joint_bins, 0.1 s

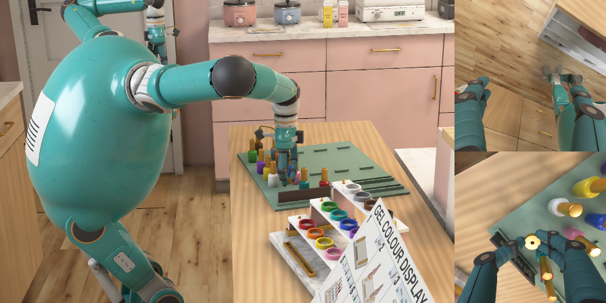R joints 73 109 -64 131 94 -68 -2, 352 -370 57, 1 1 -100, 69 73 1, 16, tips 0 -16 145, 12 16 147, -12 18 147. L joints 121 125 -75 143 -60 95 -44, 265 349 218, 0 0 -100, 0 -100 0, 126, tips 0 75 145, 12 -74 147, -12 -74 147. Torso joints 414. Base. Camera -465 -1842 750, 38 86 -34, 91 -42 -4

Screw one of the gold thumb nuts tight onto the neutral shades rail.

133 138 134 123 142 120 114 1 128 128 128 128 128 128 128 128 128 128 128 128 128 128 128 128 255 128 128 128 128 128 128 128 128 128 128 128 128 128
